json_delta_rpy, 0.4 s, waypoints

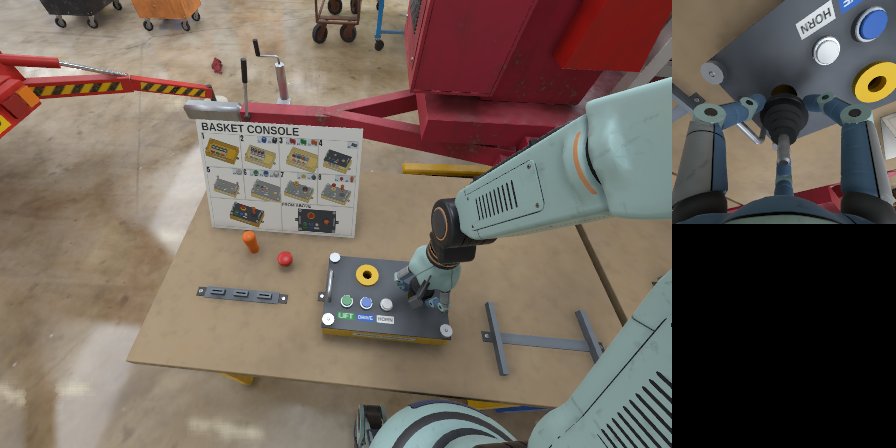R 300 54 109, 0 0 -100, 86 50 0, 49, tips 0 -31 146, 27 16 146, -30 17 146. Base. Camera 42 217 701, 57 5 -82, 10 -100 0

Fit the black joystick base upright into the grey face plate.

{"arm": {"position": {"x": -2.3, "y": 1.0, "z": -9.0}, "rotation": {"roll": -0.4, "pitch": 0.0, "yaw": 0.0}, "grip": 0.24, "thumb": {"thumb_x": 0.0, "thumb_y": 24.8, "thumb_z": -10.6}, "index": {"index_x": -27.4, "index_y": -16.3, "index_z": -14.7}, "middle": {"middle_x": 29.7, "middle_y": -20.2, "middle_z": -16.0}}, "base": {"forward": -0.2, "left": 0.0, "turn_left": 0.0}}
